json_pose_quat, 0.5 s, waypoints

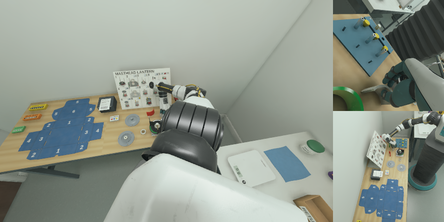R 205 -521 849, 11 19 -98, -68 73 7, 11, tips 15 34 124, 23 60 125, 6 60 125, -10 41 66, -21 39 59. Base. Head -69 54. Camera 16 -75 1553, 22 -55 -81, -93 -37 0
{"arm": {"position": [0.205, -0.521, 0.849], "rotation": [0.084, -0.362, 0.926, 0.069], "gripper": 0.011, "thumb": [0.015, 0.034, 0.124], "index": [0.023, 0.060, 0.125], "middle": [0.006, 0.060, 0.125], "ring": [-0.010, 0.041, 0.066], "little": [-0.021, 0.039, 0.059]}, "base": [0.000, 0.000, 0.000], "head": [-1.196, 0.940]}

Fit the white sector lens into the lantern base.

{"arm": {"gripper": 0.000, "thumb": [0.015, 0.041, 0.124], "index": [0.023, 0.051, 0.126], "middle": [0.007, 0.051, 0.125]}, "head": [-1.195, 0.940]}
